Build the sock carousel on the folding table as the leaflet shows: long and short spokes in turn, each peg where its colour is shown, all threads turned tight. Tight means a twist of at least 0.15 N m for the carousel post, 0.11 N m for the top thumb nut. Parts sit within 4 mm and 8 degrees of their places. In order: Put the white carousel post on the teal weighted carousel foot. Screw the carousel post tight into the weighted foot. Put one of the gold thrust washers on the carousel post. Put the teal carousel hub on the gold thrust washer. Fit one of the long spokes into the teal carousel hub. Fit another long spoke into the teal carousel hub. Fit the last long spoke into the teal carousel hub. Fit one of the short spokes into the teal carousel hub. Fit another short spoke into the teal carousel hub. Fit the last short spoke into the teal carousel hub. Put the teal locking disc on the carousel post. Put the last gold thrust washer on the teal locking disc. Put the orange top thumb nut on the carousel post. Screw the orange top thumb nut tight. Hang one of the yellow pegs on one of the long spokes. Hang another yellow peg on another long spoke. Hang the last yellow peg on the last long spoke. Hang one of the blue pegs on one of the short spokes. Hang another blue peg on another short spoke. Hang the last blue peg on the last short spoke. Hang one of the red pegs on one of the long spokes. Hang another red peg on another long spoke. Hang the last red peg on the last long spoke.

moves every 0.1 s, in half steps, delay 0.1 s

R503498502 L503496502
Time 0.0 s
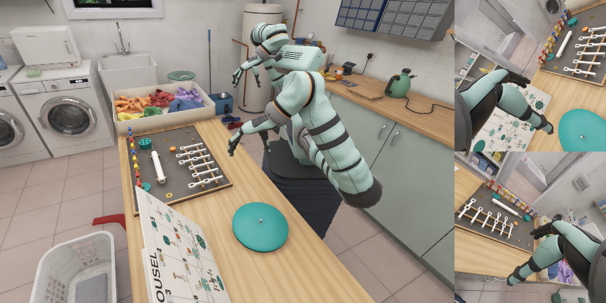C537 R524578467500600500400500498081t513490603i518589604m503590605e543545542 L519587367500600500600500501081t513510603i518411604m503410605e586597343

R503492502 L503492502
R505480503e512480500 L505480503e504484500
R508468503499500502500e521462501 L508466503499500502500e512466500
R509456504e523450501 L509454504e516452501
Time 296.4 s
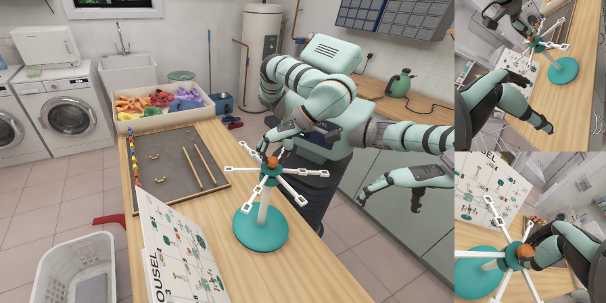C537 R533588358500600501401500514024t511521604i518557605m504557605e541551429 L585585321500600499597500478081t513510603i518411604m503410605e663568351

hold
R501498503500500500500
hold
hold
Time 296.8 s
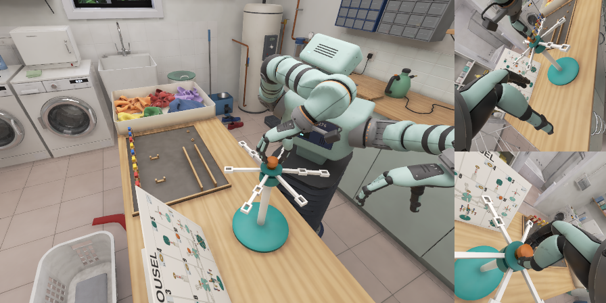C537 R533588359500600500401500514024t512520604i518557605m504557605e541551429 L585585321500600499597500478081t513510603i518411604m503410605e663568351

hold
R501496503500496500500t503508498i500496499m500498499
R501496503500494500500t500501500i500499500m500499500
R501496503500486500500t500499500i500501500m500501500
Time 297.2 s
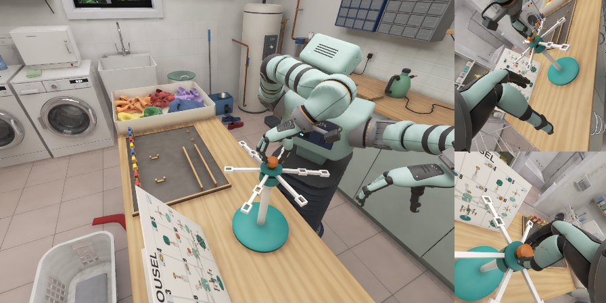C537 R533588359499600500401499513024t512520604i518557605m504557605e541550429 L585585321500600499597500478081t513510603i518411604m503410605e663568351

R501496503501474498500t500499500i500502500m500502500
R501498503503442499500t500499500i500502500m500503500
R502498505501408498500t500498500i500503500m500503500
R501496507499394497500t500496500i500503500m500504500
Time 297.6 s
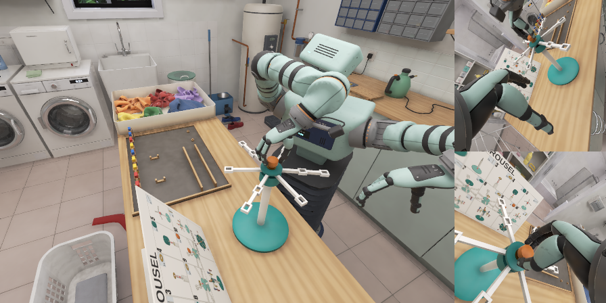C537 R534588358499600501405500470029t511518605i518559605m503560605e527549435 L585585321500600499597500478081t513510603i518411604m503410605e663568351

R501494507501390498500t501497500i500503500
R502496505501390498500e399572523
R501498503501392498500t501500500
R501498503501392498500i500501500
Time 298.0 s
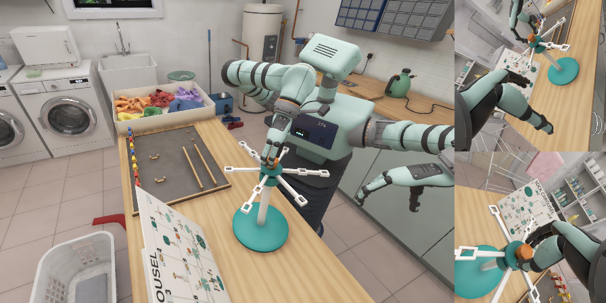C537 R534588359499600501458501409035t512515605i518562605m503563605e505562441 L584585321500600499597500478081t513510603i518411604m503410605e664568351

R500498504501390498500
R497498505499390497500
R497498505499392497500
R500498504501392498500
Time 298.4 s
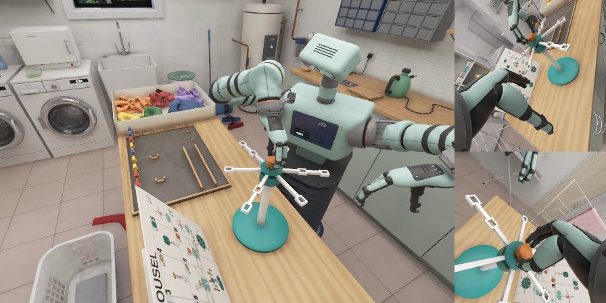C537 R534588359499600500528501404035t512515605i518563605m503563605e498575441 L585585321500600499597500478081t513510603i518411604m503410605e664568351

R500500504503392499500
R500498504501392498500
R501498503501398498500
R503498504500436500500
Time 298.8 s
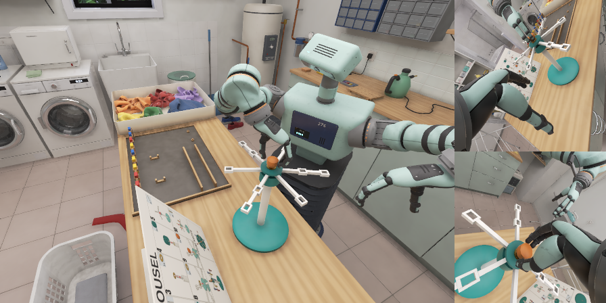C537 R533588359500600500593500464035t512515605i518563605m503563605e510579428 L585585321500600499597500478081t513510603i518411604m503410605e664568351

hold
hold
R498498508500500500500
Rt500503500i500497500m500497500
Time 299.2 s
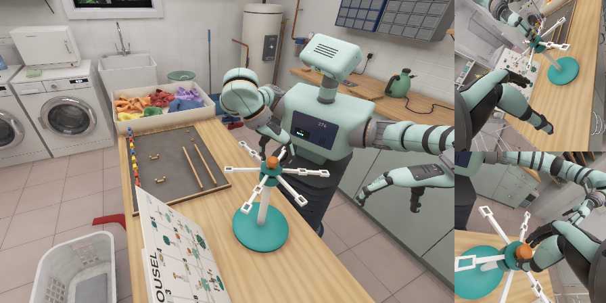C537 R534588360500600500596500473035t512515605i518563605m503563605e512578427 L585585322500600499597500478081t513510603i518411604m503410605e664568351

Rt500505500i500495500m500495500
R501498503t500505500i500495500m500495500
R500498504500502500500t500505500i500495500m500495500
Rt500505500i500497500m500495500
